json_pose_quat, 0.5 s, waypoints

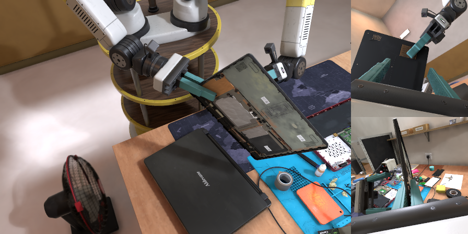R 664 45 311, 65 73 -20, 75 -66 2, 8. L 637 132 277, 42 -87 26, -50 -46 -73, 92. Camera 1109 -110 781, -64 8 -76, 22 97 -8
{"right": {"position": [0.664, 0.045, 0.311], "rotation": [0.254, -0.705, -0.325, -0.577], "gripper": 0.008}, "left": {"position": [0.637, 0.132, 0.277], "rotation": [0.103, 0.334, -0.509, 0.786], "gripper": 0.092}}

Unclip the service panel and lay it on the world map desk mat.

{"right": {"position": [0.664, 0.045, 0.312], "rotation": [0.259, -0.706, -0.316, -0.577], "gripper": 0.000}, "left": {"position": [0.683, 0.092, 0.280], "rotation": [0.094, 0.303, -0.491, 0.811]}}
